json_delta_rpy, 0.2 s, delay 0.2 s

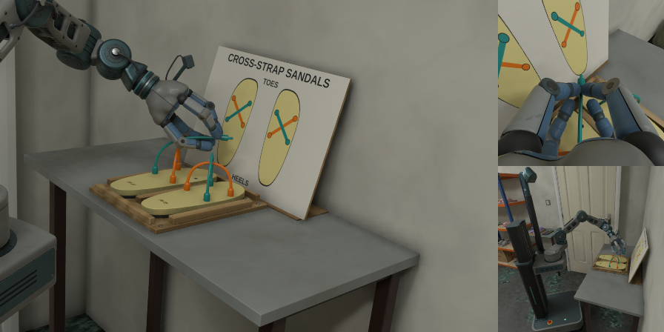R 637 -162 132, 19 -83 -53, -78 21 -60, 21, tips 0 -14 157, 14 0 157, 0 27 158, -27 0 158. Base. Camera -614 -606 490, 92 26 -30, 30 -95 10

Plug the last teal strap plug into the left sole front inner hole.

{"arm": {"position": {"x": -0.9, "y": -1.4, "z": -2.8}, "rotation": {"roll": 0.2, "pitch": 0.1, "yaw": -0.3}}}
